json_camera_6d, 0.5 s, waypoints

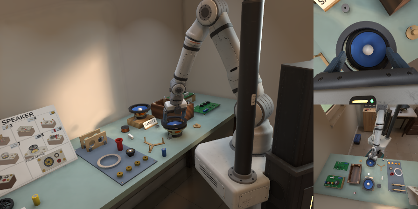R 96 84 1216, -3 78 62, 95 -17 26, 96. Base. Camera 1394, -8 -94 -33
{"arm": {"position": [0.096, 0.084, 1.216], "rotation": [-0.309, -0.601, 0.737, 0.950, -0.168, 0.262], "gripper": 0.096}, "base": [0.000, 0.000, 0.000]}

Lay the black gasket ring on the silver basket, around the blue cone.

{"arm": {"position": [0.101, 0.088, 1.223], "rotation": [-0.305, -0.604, 0.736, 0.952, -0.168, 0.257], "gripper": 0.098}, "base": [0.000, 0.000, 0.000]}
